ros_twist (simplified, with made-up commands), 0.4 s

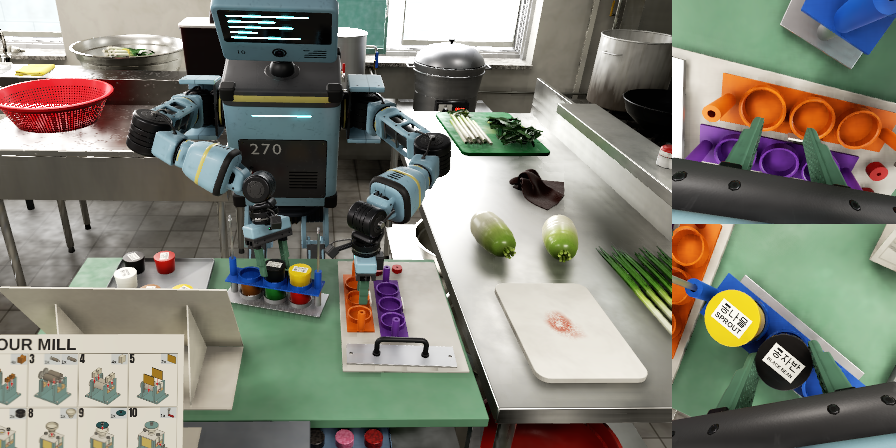R 519 -5 950, 24 17 -96, 60 -80 1, 55. L 571 214 911, -1 0 -100, -100 0 1, 46. Base. Camera 1737 84 1733, -88 4 -47, 4 100 3

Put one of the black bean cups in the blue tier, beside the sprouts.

right_twist: {linear: {x: 0.001, y: 0.001, z: -0.004}, angular: {x: 0.00, y: 0.00, z: 0.00}}
right_gripper: {position: 0.049}
left_twist: {linear: {x: 0.000, y: 0.000, z: 0.000}, angular: {x: 0.00, y: 0.00, z: 0.00}}
left_gripper: {position: 0.046}
cmd_vel: {linear: {x: 0.000, y: 0.000}, angular: {z: 0.000}}
